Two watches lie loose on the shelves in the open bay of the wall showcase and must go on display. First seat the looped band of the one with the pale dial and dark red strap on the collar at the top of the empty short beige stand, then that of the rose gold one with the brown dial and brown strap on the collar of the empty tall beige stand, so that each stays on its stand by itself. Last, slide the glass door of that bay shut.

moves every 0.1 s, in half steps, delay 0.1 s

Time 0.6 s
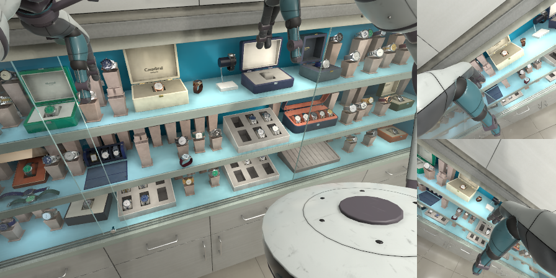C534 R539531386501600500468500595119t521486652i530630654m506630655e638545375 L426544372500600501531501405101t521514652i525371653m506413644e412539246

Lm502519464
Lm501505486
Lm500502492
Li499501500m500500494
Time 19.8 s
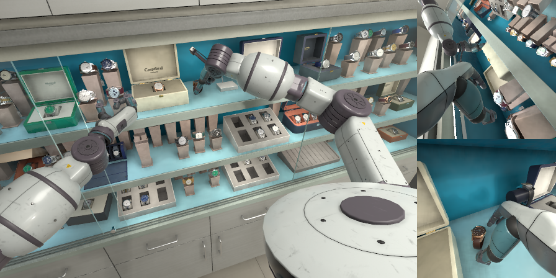C534 R486594487453583531543492590053t522508654i522608655m508554593e604587406 L414577421450471582414507450046t522487653i521397655m509446593e379609258

R485504507
hold
hold
R500500500
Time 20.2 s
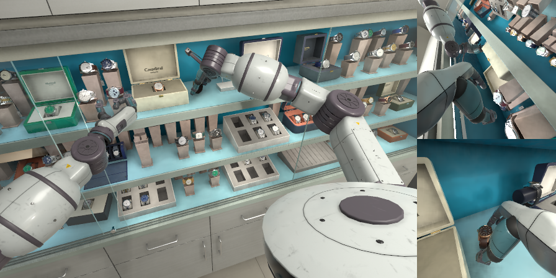C534 R483595488453582531543491590053t522508654i522608655m508554593e600587406 L414576421450471582414507450046t522487653i521397655m509446593e379609258

hold
hold
Rt500503500i500497500
Rt500504500i500496500
Ri500496500
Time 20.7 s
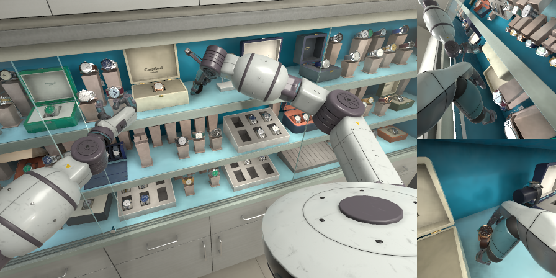C534 R483595488453582531543491590051t522509654i522606655m508554593e600587406 L414577421450471582414507450046t522487653i521397655m509446593e379609258

Rt500504500i500495500
Ri500495500
Rt500504500i500495500
Rt500504500i500495500
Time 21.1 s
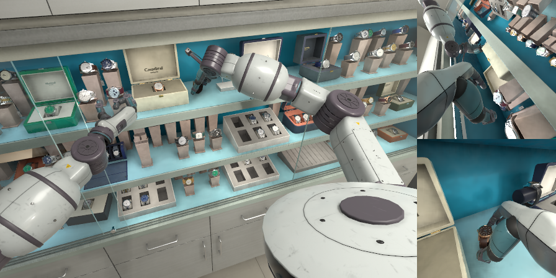C534 R483595488453582531543491590044t522513654i522601655m508554593e600587406 L414577421450471582414507450046t522487653i521397655m509446593e379609258

Rt500504500i500495500
Rt500504500i500495500
Rt500502500i500497500
Rt500509499i501492499m500500497
Rt501515498i502485498m500499496
Rt501516498i502484498m500499496
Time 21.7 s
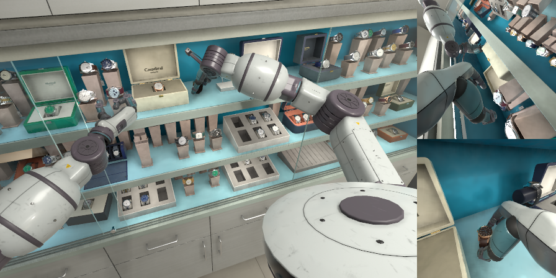C534 R483595488453582531543491590038t522517653i522596655m508554591e600587406 L414577421450471582414507450046t522487653i521397655m509446593e379609258

Rt501518498i502482498m500500496
R502492498i502482497m500500496
R503482491502500500500m500500496
R507474468506498501500m500500496
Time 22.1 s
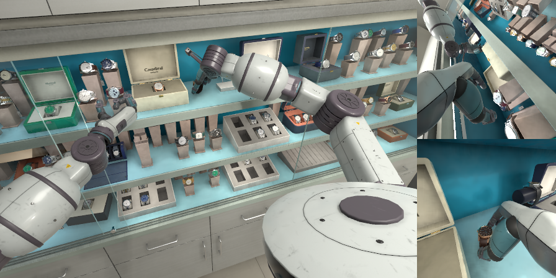C534 R483593488453582531543491590037t521517653i522595655m508554585e600586406 L414577421450471582414507450046t522487653i521397655m509446593e379609258

R514474439510496500500
R519476409513494502500m500500496
R520480393514494502500
R514486384513494502500m500501497
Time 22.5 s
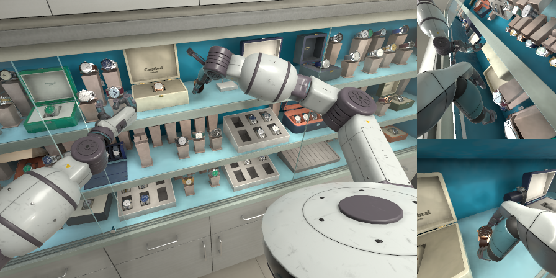C534 R486588472450579537541484590037t521517653i522595655m508554581e610585405 L414577421451471582414507450046t522487653i521397655m509446593e379609258

R508490381511494502500
R502496382508494501500
R495504381504494499500
R488516384500494500500
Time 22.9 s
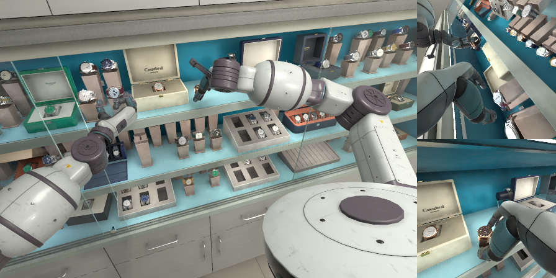C534 R487587449448575541538478590038t521517653i522595655m508555579e616583403 L414577421451471582414507450046t522487653i521397655m509446593e379609258

R479530390496494501500
R471550402494494499500
R461568417491496497500
R451584440489496496500
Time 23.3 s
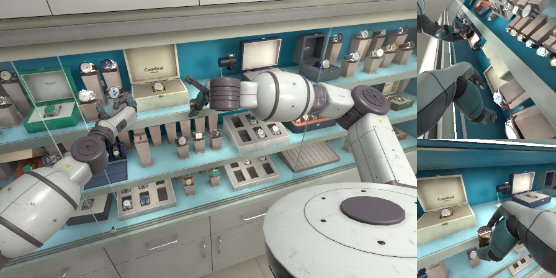C534 R482596429446576537535480592038t521517653i522595655m508555579e612584404 L414576421450471582414507450046t522487653i521397655m509446593e379609258

R444594461487498496500e447526513
R444602479489498496500
R444602494491498497500
R442600506492498499500
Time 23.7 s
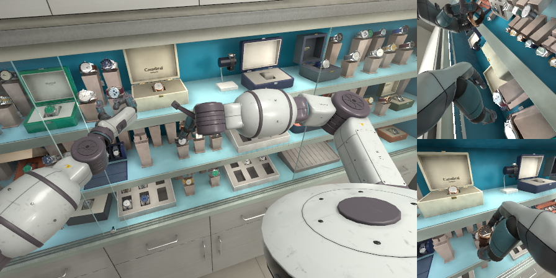C534 R471616424448579531533486593038t521517653i522595655m508555579e601590407 L414576421450471582414507450046t522487653i521397655m509446593e379609259

R444600516494498499500
R443602522494498499500
R442598526496498499500
R440598531496496499500 L500500500
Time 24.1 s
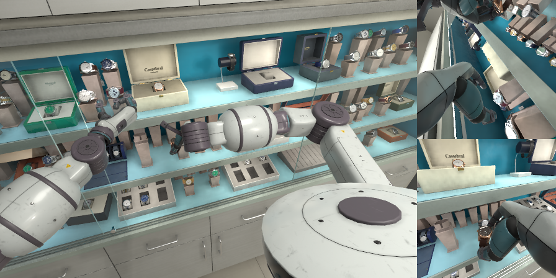C534 R461633427448581527532489594037t521517653i522595655m508555579e594598409 L414576421450471582414507450046t522487653i521397655m509446593e379609258

R441594535
R444594538498496500500
R446590540498494500500
R452578537500494500500
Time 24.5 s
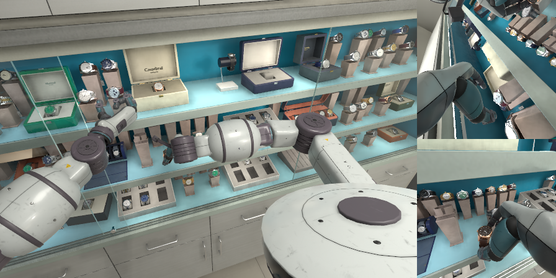C534 R449652433448582524529491595037t521517653i522595655m508555579e584609410 L414576421450471582414507450046t522487653i521397655m509446593e379609259

R460562529500496500500
R471540519500496502500
R484522513
R495508507
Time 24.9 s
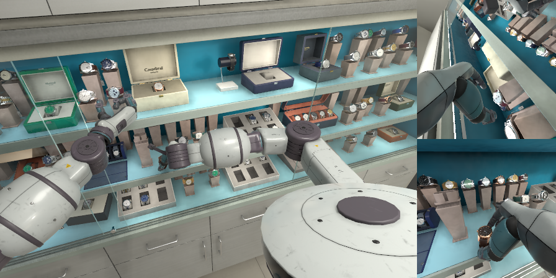C534 R441664439448583521526492596037t521517653i522595655m508555579e578616409 L413577421450471582414507450046t522487653i521397655m509446593e379609259

hold
hold
R500500500
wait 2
R500508500502500500500
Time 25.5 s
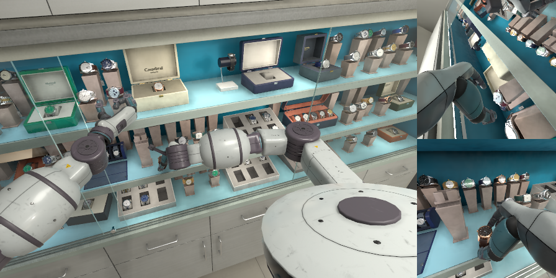C534 R441665439447582521526492596037t521517653i522595655m508555579e578617409 L414577421450471582414507450046t522487653i521397655m509446593e379609258

R500514502
R498518502502500502500
R499514504502500502500
R500512502
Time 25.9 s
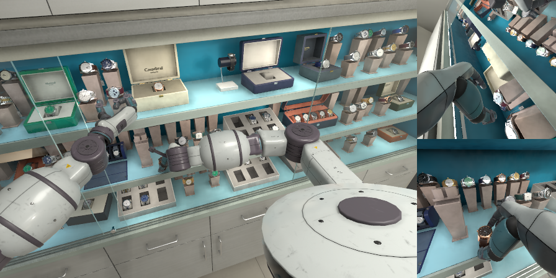C534 R441667440447582522526491596037t521517653i522595655m508555579e577619410 L414577421450471582414507450046t522487653i521397655m509446593e379609258

R500508500
hold
hold
hold
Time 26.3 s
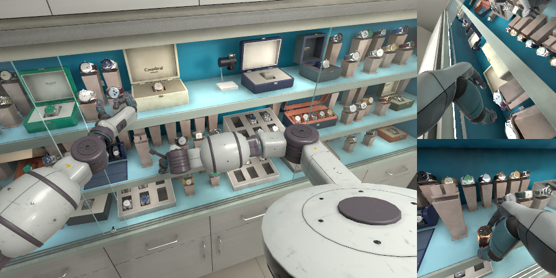C534 R441669440447582523526490596037t521517653i522595655m508555579e577620410 L414576421450471582414507450046t522487653i521397655m509446593e379609258

Rt501509499i501492499
Rt501500500i500499500
Rt500499500i500501500
hold
Rt499500500i500501500
Rt499499500
Rt500495500i500505500m500500501
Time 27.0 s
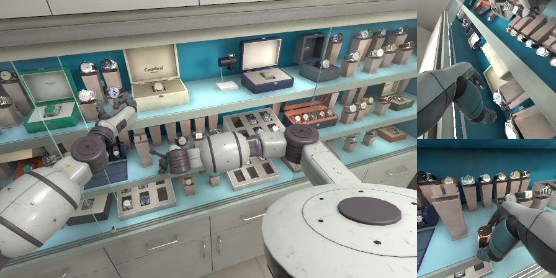C534 R441669440447582523526490596041t522515653i521597655m508555579e577620410 L414576421450471582414507450046t522487653i521397655m509446593e379609258

Rt500492500i500510500m500499506
Rt500492500i500511500m500500507
Rt500497500i500506500m500500508
Rm500500507
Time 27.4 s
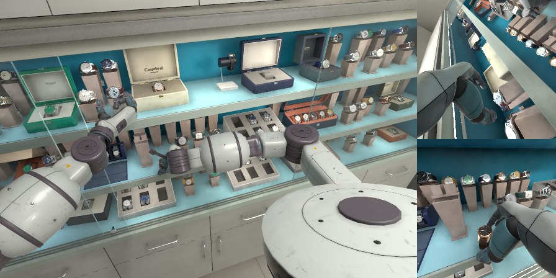C534 R441669440447582523526490596054t521507654i521608655m508554586e577620410 L414576421450471582414507450046t522487653i521397655m509446593e379609258

Rm500500506
hold
hold
R502494500
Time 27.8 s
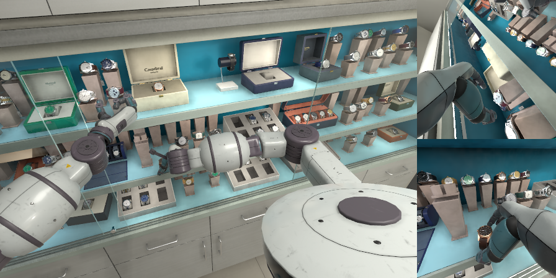C534 R441669440447582523526490596053t521508653i521608655m508554592e577620410 L414576421450471582414507450046t522487653i521397655m509446593e379609258

R506480497
R513466492
R518456487
R526454475
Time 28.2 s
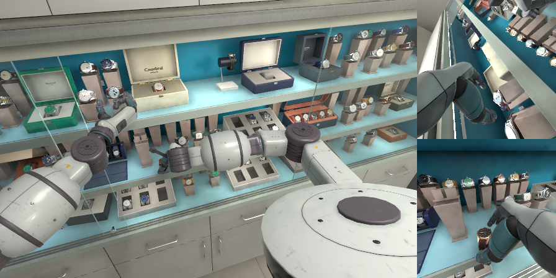C534 R442664439447582523526490596053t521508653i521608655m508555593e579617410 L414577421451471582414507450046t522487653i521397655m509446593e379609258

R536452461
R544452450
R545452443
R545452443
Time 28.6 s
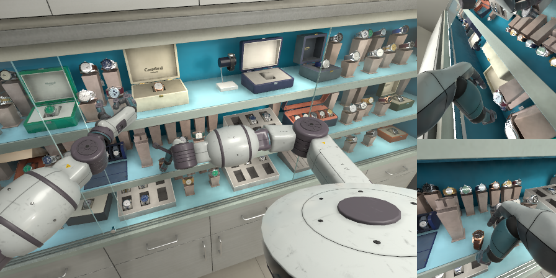C534 R450655431447581523526490596053t521508654i521608655m508555593e586611410 L414577421451471582414507450046t522487653i521397655m509446593e379609258

R545452443
R545454445
R543454444
R540458448
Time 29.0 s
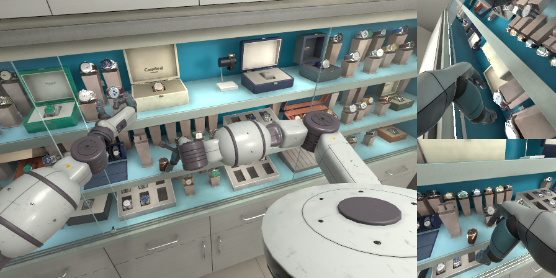C534 R459645419446581523526490596053t521508654i521608655m508555593e592606410 L414576421451471582414507450046t522487653i521397655m509446593e379609258

R533466458e522468496
R521476472e511476496
hold
hold
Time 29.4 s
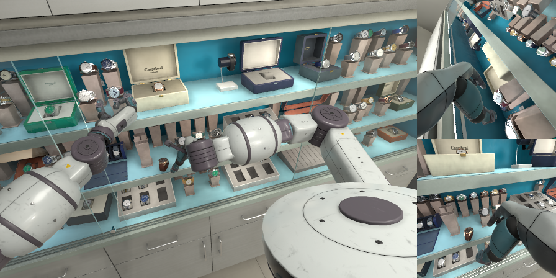C534 R465639412447581523526490596053t521508654i521608655m508555593e595601409 L414576421451471582414507450046t522487653i521397655m509446593e379609258

hold
hold
R511482494 L507510493497498494500t500502500i500498500
R522464488 L515524483492496487500t500505500i500495500
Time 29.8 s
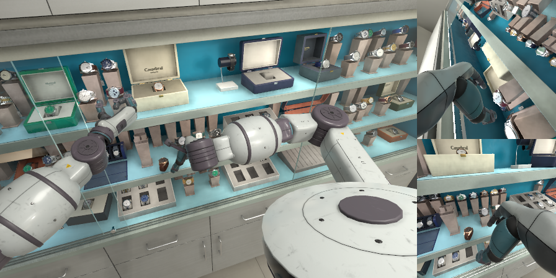C534 R465639412447582523526490596053t521508654i521608655m508555593e595601409 L414577421450471582414507450046t522487653i521397655m509446593e379609258

R536438484 L526540473486494480500
R543422478 L531550468482494477500
R550408475 L533560468479492471500
R554406474498500498500 L532562472476492470500
